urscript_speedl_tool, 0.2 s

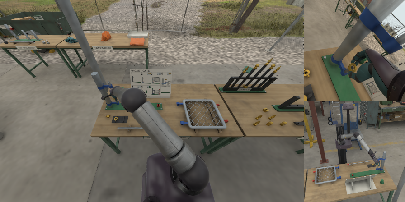R -331 685 608, -8 99 11, -57 -14 81, 26, tips 16 26 124, 24 67 125, 6 67 125, -10 43 56, -22 42 51. Base. Head 0 50. Camera 1611, 0 77 64, 100 0 0

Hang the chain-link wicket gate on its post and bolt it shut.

speedl(in_tool([-0.010, 0.014, 0.013, 0.00, 0.00, 0.00]), a=5)
rq_move(224)
set_thumb([0.000, 0.000, 0.000])
set_index([0.000, 0.000, 0.000])
set_middle([0.000, 0.000, 0.000])
set_ring([0.000, 0.000, 0.000])
set_little([0.000, 0.000, 0.000])
set_base([0.000, 0.000, 0.00])
set_head([0.00, 0.00])
